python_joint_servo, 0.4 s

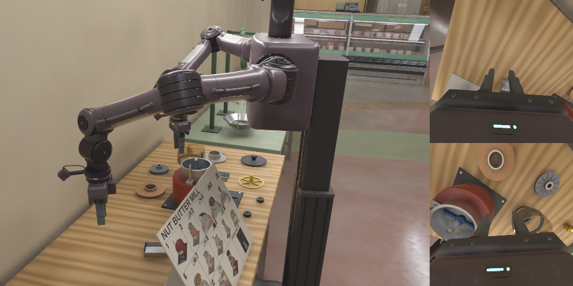R joints 100 48 -123 116 -64 -4 -53, 399 -205 178, -1 1 -100, 47 -88 -1, 46. L joints 95 45 -119 78 -66 9 -41, 542 317 173, 0 0 -100, 25 -97 0, 30. Torso joints 822. Base. Camera 186 1230 780, 4 -93 -37, -100 -6 3
right.servo_j([1.745, 0.836, -2.147, 2.018, -1.113, -0.076, -0.933])
right.gripper.move(0.046)
left.servo_j([1.653, 0.781, -2.074, 1.359, -1.143, 0.149, -0.720])
left.gripper.move(0.030)
torso.move(0.822)
base.move(0.000, 0.000, 0.000)

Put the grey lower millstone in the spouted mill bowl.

right.servo_j([1.612, 0.884, -2.133, 1.694, -1.037, -0.042, -0.939])
left.servo_j([1.667, 0.787, -2.071, 1.369, -1.156, 0.151, -0.718])
torso.move(0.816)
